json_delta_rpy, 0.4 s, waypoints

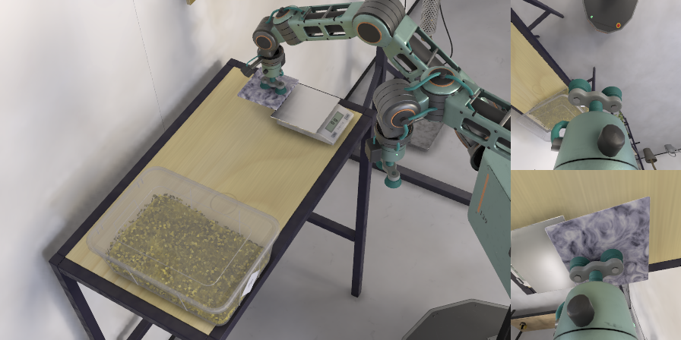R 482 -633 71, 0 0 -100, 70 -71 -1, 0. L 385 -51 350, 0 0 -100, 0 100 0, 40. Camera 775 782 1459, -10 -63 -77, -97 23 -7

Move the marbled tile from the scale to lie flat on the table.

{"right": {"position": {"x": 59.0, "y": -52.9, "z": -24.0}, "rotation": {"roll": -0.3, "pitch": -0.5, "yaw": 0.0}}, "left": {"position": {"x": -0.1, "y": 0.3, "z": 0.0}}}
